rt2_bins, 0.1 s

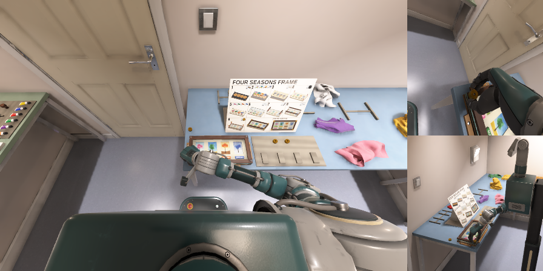R 320 70 834, 1 0 -100, 69 73 1, 29, tips 15 25 124, 24 68 125, 7 70 126, -10 40 60, -21 40 54. Base. Head 0 62. Camera 116 -3 1495, 47 0 -88, 0 -100 0

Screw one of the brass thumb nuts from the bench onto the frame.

0 128 127 128 127 128 164 177 128 128 128 128 128 128 128 127 127 128 128 129 128 128 129 128 128 128 128 128
